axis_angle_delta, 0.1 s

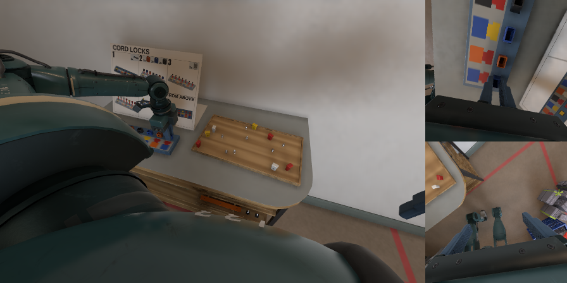R 343 -177 1032, 0 0 -100, 0 -100 0, 110. L 337 476 805, 0 -1 -100, 91 40 0, 14. Base. Head 40 48. Camera 90 49 1281, 52 43 -74, 64 -77 0

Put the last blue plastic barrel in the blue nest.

right position: 0.0 0.1 0.0; rotation: -0.69 0.73 -0.03 0.1
left position: 0.0 0.0 -0.3; rotation: -0.73 0.68 -0.04 0.3; gripper: 0.0
